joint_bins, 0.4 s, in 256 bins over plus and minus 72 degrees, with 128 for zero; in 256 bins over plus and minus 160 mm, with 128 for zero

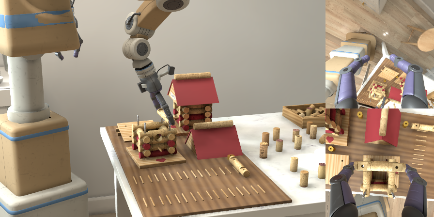R joints 80 14 -123 102 -64 -38 -71, 374 -198 142, 35 -13 -93, -33 -94 0, 113, tips 0 -65 147, 0 65 147. L joints 92 50 -101 126 -81 -5 -4, 300 301 270, 0 0 -100, 99 17 0, 48, tips 0 33 146, 0 -32 146. Torso joints 645. Base. Camera -611 -1517 658, 57 77 -29, 80 -60 -1

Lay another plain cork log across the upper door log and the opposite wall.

125 128 126 124 132 127 124 199 128 128 128 128 128 128 128 128 128 128 128 128 128 97 128 128 128 128 128 128 128 128 128 128
